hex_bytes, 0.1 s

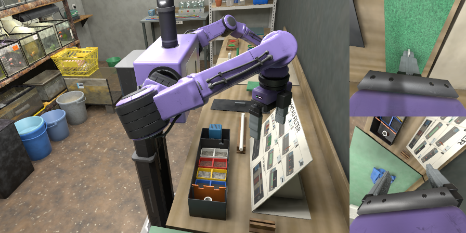R 214 412 569, 0 100 0, 82 0 57, 94. L 515 731 1458, 0 100 0, 31 0 95, 3. Base. Camera 791, -5 53 85, 100 10 0

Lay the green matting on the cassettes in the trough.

800800800800800800000800800800800800800FFE8008007F6
